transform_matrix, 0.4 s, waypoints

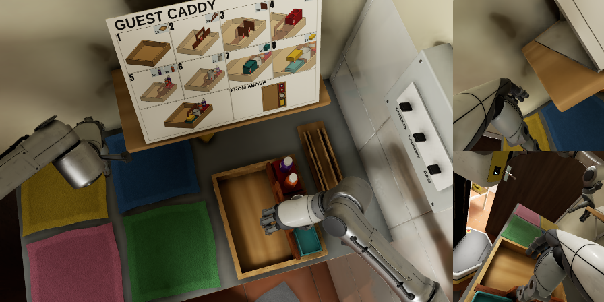R 355 -430 1008, -4 5 -100, 29 96 4, 67, tips 12 9 134, 25 93 136, 6 92 135, -12 93 131. L 674 -53 1100, 0 0 -100, -100 0 0, 104, tips 9 10 133, 25 -112 135, 6 -113 135, -11 -113 131. Base. Camera 239 -223 2083, 32 -12 -94, -32 -95 1
right matrix: -0.957 0.286 -0.042 0.355 0.283 0.958 0.054 -0.430 0.056 0.040 -0.998 1.008; gripper: 0.067; thumb: 0.012 0.009 0.134; index: 0.025 0.093 0.136; middle: 0.006 0.092 0.135; ring: -0.012 0.093 0.131
left matrix: 0.001 -1.000 -0.002 0.674 -1.000 -0.001 0.002 -0.053 -0.002 0.002 -1.000 1.100; gripper: 0.104; thumb: 0.009 0.010 0.133; index: 0.025 -0.112 0.135; middle: 0.006 -0.113 0.135; ring: -0.011 -0.113 0.131
base: 0.000 0.000 0.000

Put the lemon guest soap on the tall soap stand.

right matrix: -0.862 0.498 0.092 0.440 0.506 0.845 0.170 -0.380 0.007 0.194 -0.981 1.003; gripper: 0.072; thumb: 0.012 0.007 0.134; index: 0.025 0.096 0.136; middle: 0.006 0.095 0.135; ring: -0.012 0.096 0.131
left matrix: 0.001 -1.000 -0.002 0.673 -1.000 -0.001 0.002 -0.054 -0.002 0.002 -1.000 1.100
base: 0.000 0.000 0.001
